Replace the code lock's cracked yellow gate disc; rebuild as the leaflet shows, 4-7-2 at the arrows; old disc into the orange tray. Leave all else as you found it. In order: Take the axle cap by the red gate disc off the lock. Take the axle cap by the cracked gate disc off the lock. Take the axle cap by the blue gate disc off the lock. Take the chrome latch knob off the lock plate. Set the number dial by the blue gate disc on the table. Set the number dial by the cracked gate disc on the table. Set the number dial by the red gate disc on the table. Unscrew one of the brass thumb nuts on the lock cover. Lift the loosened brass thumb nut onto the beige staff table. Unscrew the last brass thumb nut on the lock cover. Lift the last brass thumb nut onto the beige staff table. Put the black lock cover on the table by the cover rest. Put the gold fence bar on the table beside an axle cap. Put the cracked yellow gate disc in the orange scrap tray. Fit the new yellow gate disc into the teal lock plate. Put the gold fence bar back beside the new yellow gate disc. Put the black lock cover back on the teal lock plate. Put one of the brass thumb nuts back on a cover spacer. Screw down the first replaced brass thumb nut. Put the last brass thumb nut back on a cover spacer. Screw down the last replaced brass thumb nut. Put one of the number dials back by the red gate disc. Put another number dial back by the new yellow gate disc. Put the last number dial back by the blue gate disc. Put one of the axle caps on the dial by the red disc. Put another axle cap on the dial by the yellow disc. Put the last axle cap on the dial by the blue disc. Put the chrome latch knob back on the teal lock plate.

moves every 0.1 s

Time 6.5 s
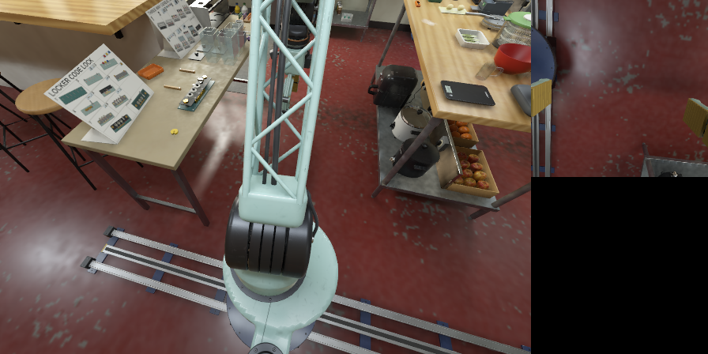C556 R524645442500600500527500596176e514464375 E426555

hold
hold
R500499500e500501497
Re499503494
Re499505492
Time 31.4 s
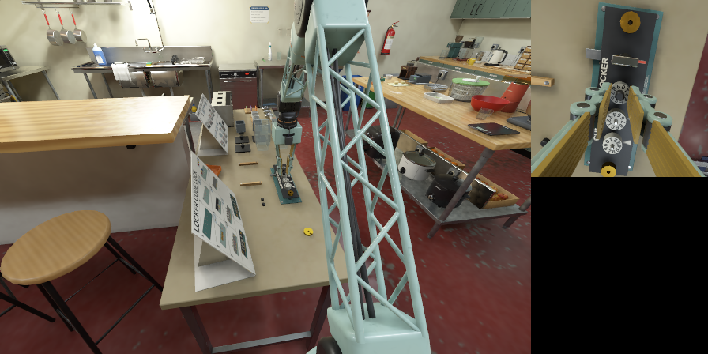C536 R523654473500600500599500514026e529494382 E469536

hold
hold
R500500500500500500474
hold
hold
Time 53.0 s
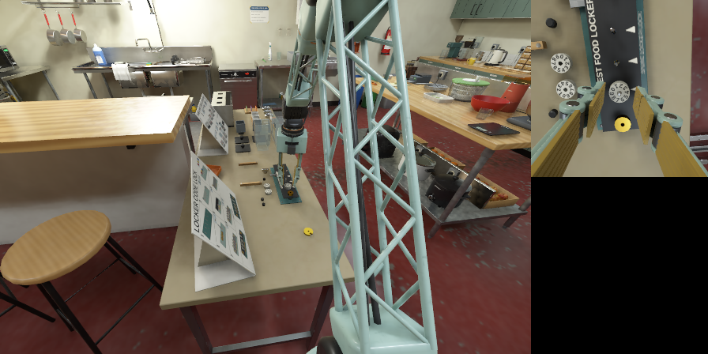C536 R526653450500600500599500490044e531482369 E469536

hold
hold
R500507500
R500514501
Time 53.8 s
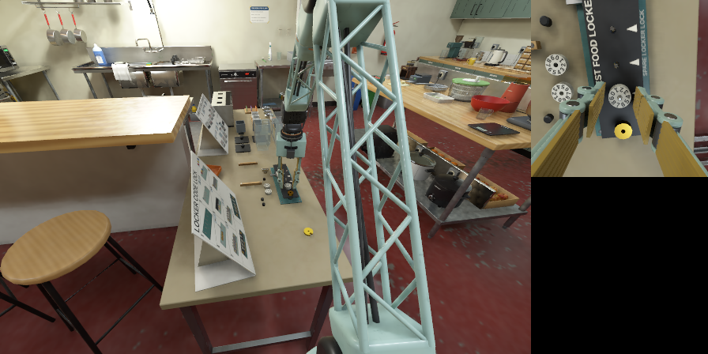C536 R526657451500600500600500490044e531485372 E469536

hold
R500500499500500500460
R500500500500500500460
R500500500500500500460
R500500500500500500460
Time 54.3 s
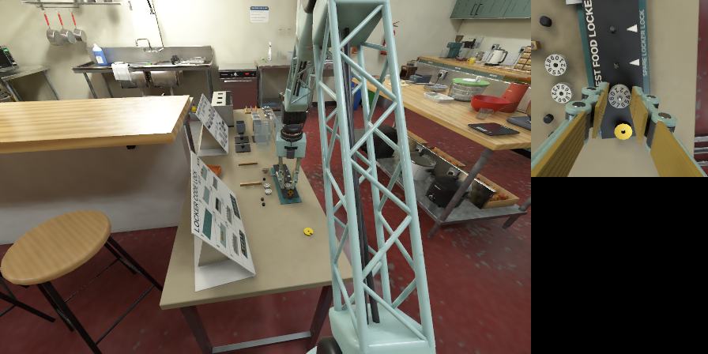C536 R526658451500600500600500490029e531485372 E469536

hold
hold
hold
hold
R500492500
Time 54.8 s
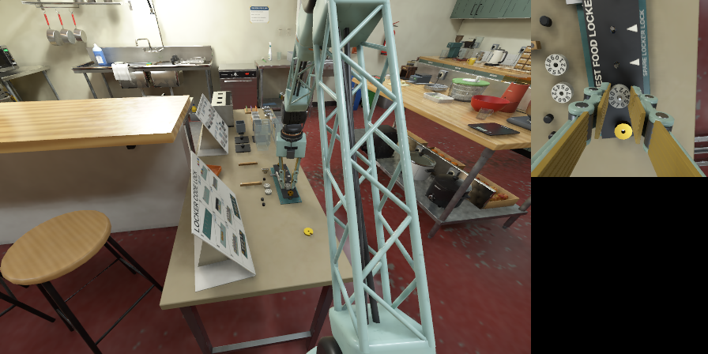C536 R526657451500600500600500490029e531485372 E469536

R500483500
R500475499
R497475500
R482479498499497500500
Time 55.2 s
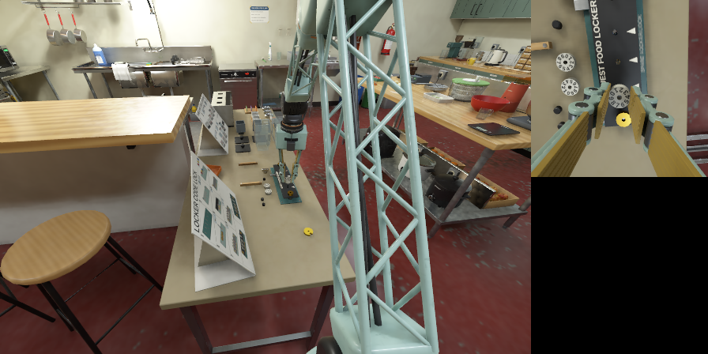C536 R525647450500600501600500491029e530480367 E469536

R465487496499493500500
R455495494499492499500
R452498493500492500500
R451500493500491501500
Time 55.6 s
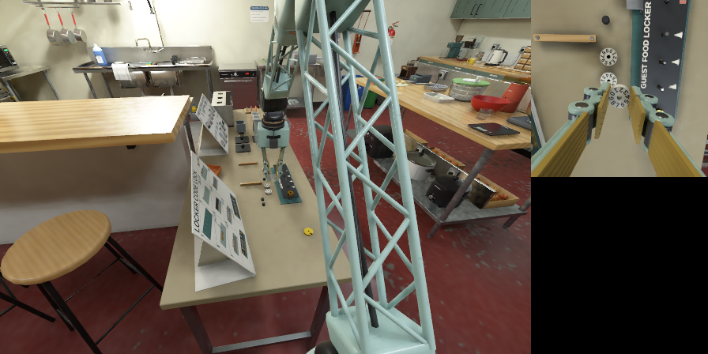C536 R505645448502600500600498503029e521478364 E469536

R452503493500491501500
R459512494500493502500
R468523496500494502500
R482533498
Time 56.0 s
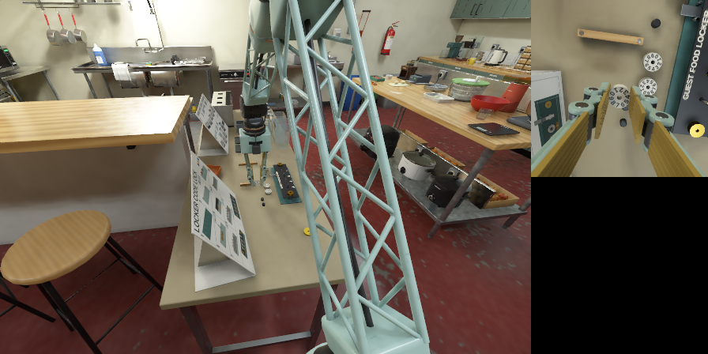C536 R489651446502600501599498514029e510481365 E469536

R494538499
R501533500500500502500
R502524500
R501514500
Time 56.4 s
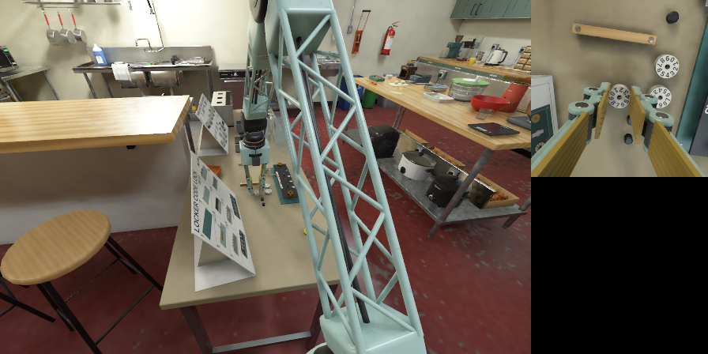C536 R488664445500600500599500514029e508488372 E469536

R500507500
R501502500
R501501500
hold
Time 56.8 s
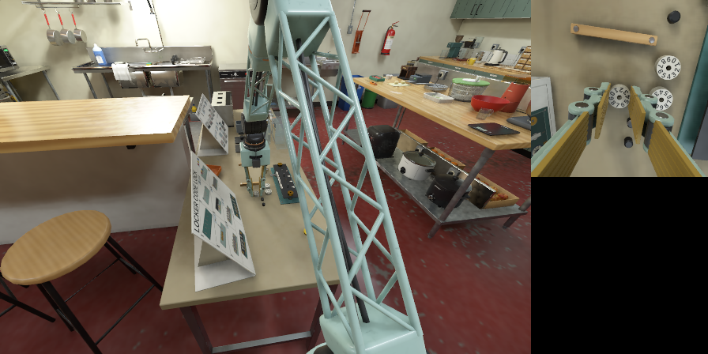C536 R488665446500600500599500514029e508489373 E469536

hold
R500501500500500500515
hold
hold
hold
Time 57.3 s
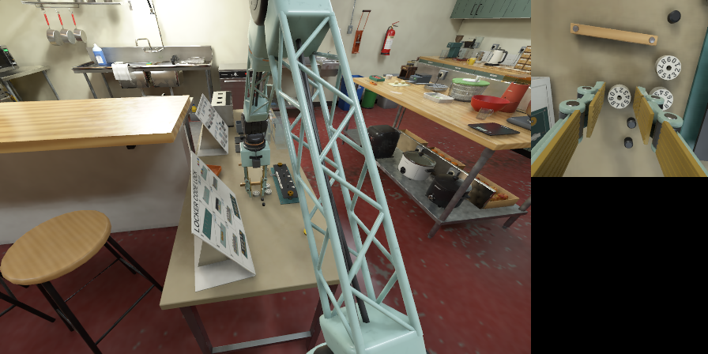C536 R488665446500600500599500514044e508489373 E469536

hold
hold
R500489500
R500478500500500500495
R502470499500503500500
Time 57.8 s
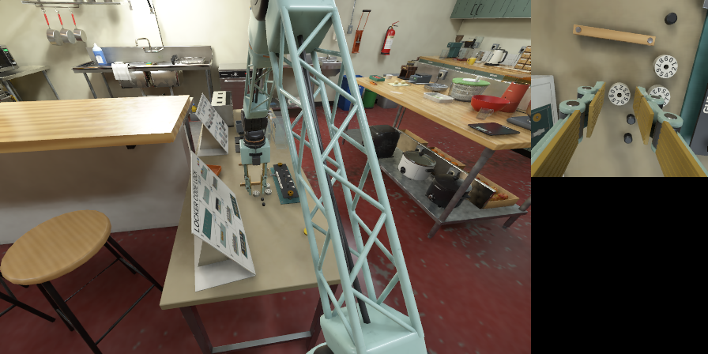C536 R488660446500600501599500514043e508487371 E469536

R508471499500507500500
R527480495499519500500
R545490491499531500500
R554498489499536500500
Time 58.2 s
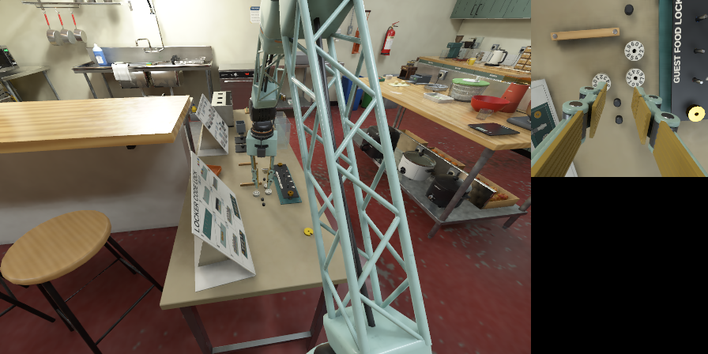C536 R499652443500600500599500486039e516480365 E469536

R555499488500537500500
R552501489499537499500
R546501490499537499500
R534502493499537498500
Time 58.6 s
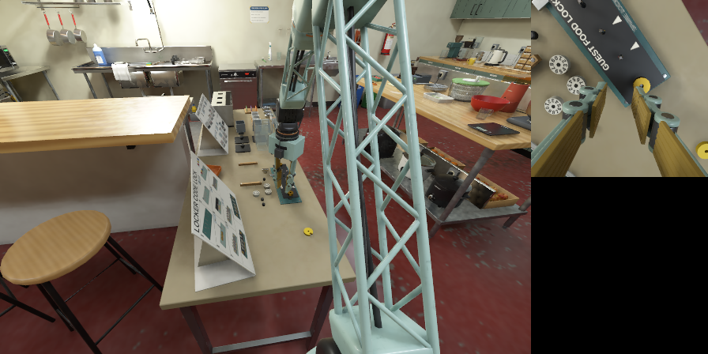C536 R522651439499600501576501435039e529477362 E469536

R523504495499534498500
R511503498499521498500
hold
hold
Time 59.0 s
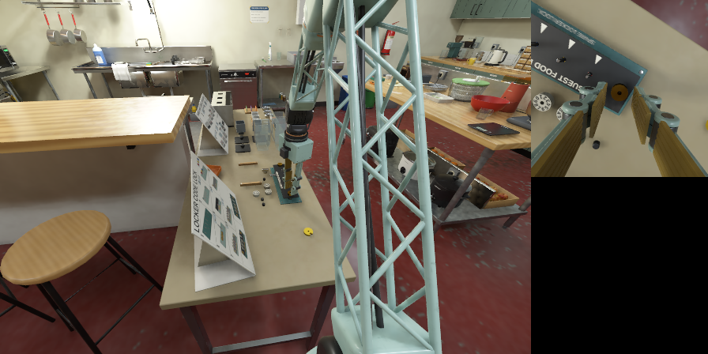C536 R528652437500600500550500413039e532477362 E469536

hold
R500507500
R500513500
R500512500
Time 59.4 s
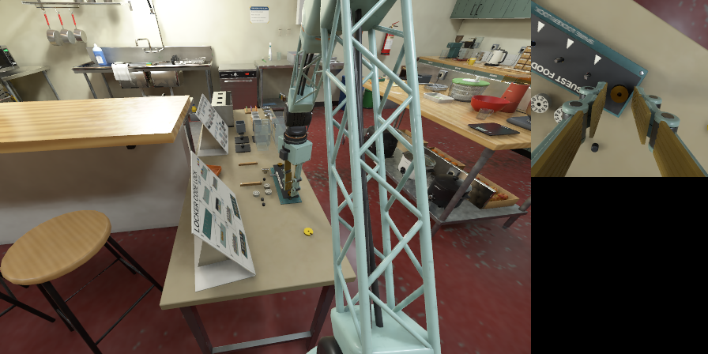C536 R528655437500600499551499414039e532478364 E469536

R500506500
R500502500
hold
hold
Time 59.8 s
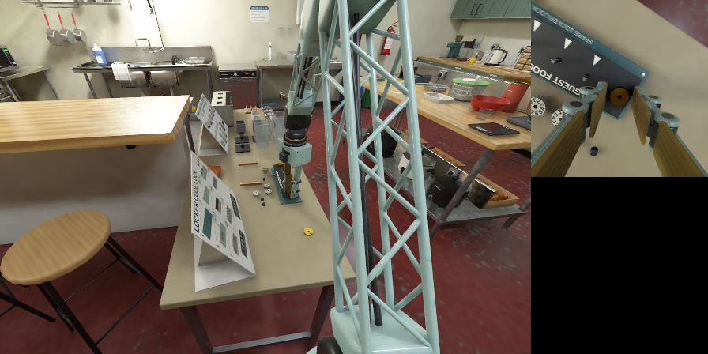C536 R528657437501600499551499414039e532479366 E469536

R500500500500500500461
hold
hold
hold
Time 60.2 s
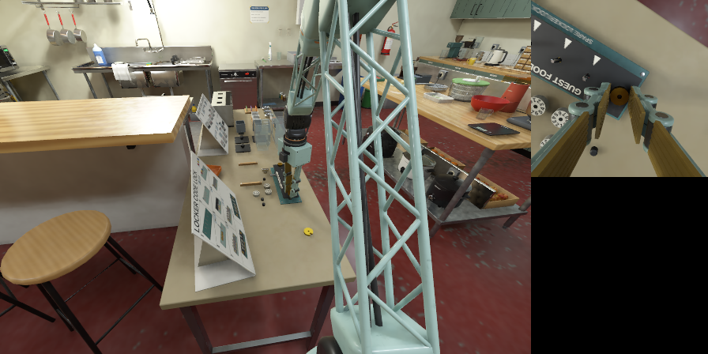C536 R528657437501600499551499414025e532479366 E469536

hold
hold
hold
hold
R500500500500483500500
